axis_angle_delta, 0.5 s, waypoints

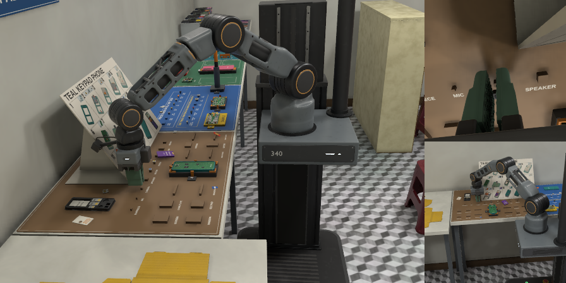R 426 -423 32, 0 0 -100, -100 -6 0, 7. Base. Camera 1371 -40 580, -90 -16 -41, -15 99 -6

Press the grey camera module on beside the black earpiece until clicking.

position: -8.1 5.9 2.8; rotation: -0.19 -0.15 -0.97 0.7; gripper: 0.0
base: 0.0 0.0 0.0
